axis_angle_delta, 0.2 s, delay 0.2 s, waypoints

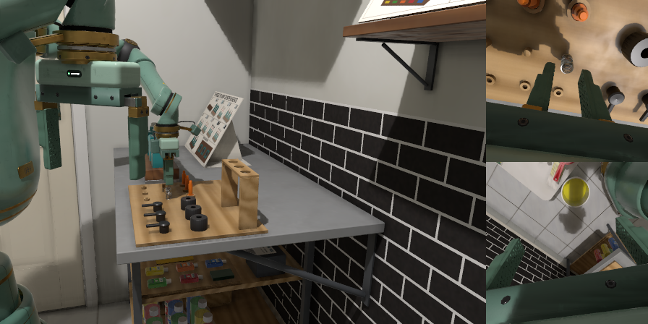R 385 -314 257, -1 0 -100, -94 34 0, 110. L 398 276 67, 1 0 -100, 26 -97 1, 30. Base. Camera 536 -784 375, 6 97 -23, 100 -6 3

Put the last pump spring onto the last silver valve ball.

right position: 0.0 0.0 0.0; rotation: 0.05 0.99 -0.15 0.4
left position: 0.0 0.0 -2.0; rotation: 0.90 0.43 0.01 0.2
base: 0.0 0.0 -0.1
